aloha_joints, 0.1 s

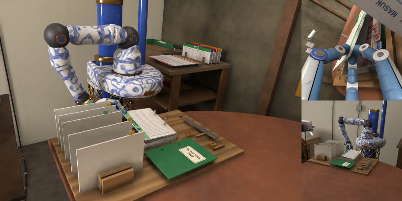R joints 81 80 -7 125 70 87 -26, 281 -123 81, 89 45 -1, -1 -1 -100, 1, tips 0 -12 146, 7 4 145, -4 4 145. Torso joints 549. Base. Camera 1072 -516 524, -77 51 -39, 53 84 6
[1.414, 1.398, -0.124, 2.181, 1.222, 1.523, -0.450, 0.01, 0.000, -0.012, 0.146, 0.007, 0.004, 0.145, -0.004, 0.004, 0.145, 0.549, 0.000, 0.000, 0.000]

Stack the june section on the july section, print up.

[1.412, 1.397, -0.125, 2.185, 1.232, 1.510, -0.462, 0.02, 0.000, -0.012, 0.146, 0.007, 0.004, 0.145, -0.005, 0.005, 0.145, 0.549, 0.000, 0.000, 0.000]
